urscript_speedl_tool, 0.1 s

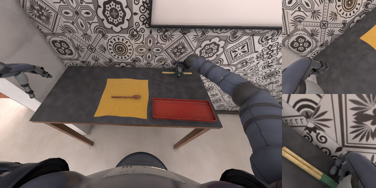R 282 550 608, 0 100 0, 4 0 100, 17, tips 17 24 106, 17 70 107, 6 43 74, -10 40 66, -21 39 60. L -447 343 306, 0 100 0, -5 0 -100, 96, tips 15 12 123, 21 -106 124, 4 -106 125, -13 -107 122, -28 -104 102. Base. Head 3 53. Camera 546, 0 80 60, 100 0 0

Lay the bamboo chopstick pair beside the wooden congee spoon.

speedl(in_tool([0.000, 0.000, 0.000, 0.00, 0.00, 0.00]), a=5) # right
rq_move(210) # right
set_thumb([0.000, 0.000, 0.000]) # right
set_index([0.000, 0.000, 0.000]) # right
set_middle([0.000, 0.000, 0.000]) # right
set_ring([0.000, 0.000, 0.000]) # right
set_little([0.000, 0.000, 0.000]) # right
speedl(in_tool([0.000, 0.000, 0.000, 0.00, 0.00, 0.00]), a=5) # left
rq_move(0) # left
set_thumb([0.000, 0.000, 0.000]) # left
set_index([0.000, 0.000, 0.000]) # left
set_middle([0.000, 0.000, 0.000]) # left
set_ring([0.000, 0.000, 0.000]) # left
set_little([0.000, 0.000, 0.000]) # left
set_base([0.000, 0.000, 0.00])
set_head([0.00, 0.00])
